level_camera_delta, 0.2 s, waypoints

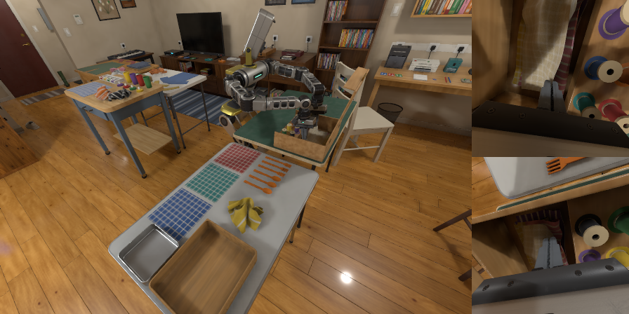R 352 654 942, 13 99 -10, -80 17 58, 2. L 453 656 1078, 3 98 -22, -80 16 58, 2. Base. Camera 728, -4 63 77, 100 7 0

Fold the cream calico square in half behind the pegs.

R492499505504503506504 L496500503504502505502 B500500499
